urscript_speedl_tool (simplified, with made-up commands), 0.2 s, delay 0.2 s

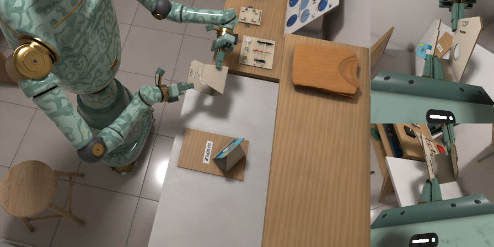R 41 1097 643, 81 36 45, 53 -77 -34, 2. L 155 1052 711, -21 27 -94, -37 87 33, 2. Base. Camera 2029, 2 92 40, 100 -2 0

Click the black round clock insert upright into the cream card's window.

right: speedl(in_tool([0.000, 0.000, 0.000, 0.00, 0.00, 0.00]), a=5)
right: rq_move(248)
left: speedl(in_tool([0.002, 0.002, 0.000, -0.01, -0.01, 0.04]), a=5)
left: rq_move(248)
set_base([0.000, 0.000, 0.00])
